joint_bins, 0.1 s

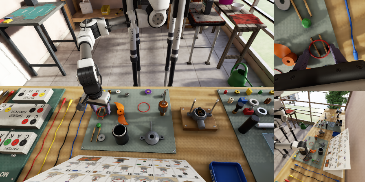R joints 79 86 -92 99 -94 88 -151, 695 -258 20, 1 0 -100, -16 -99 0, 60. Torso joints 608. Base. Camera 1071 -28 582, -67 -9 -74, -7 100 -6

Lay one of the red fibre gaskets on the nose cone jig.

128 130 130 128 130 129 128 133 128 128 128 128
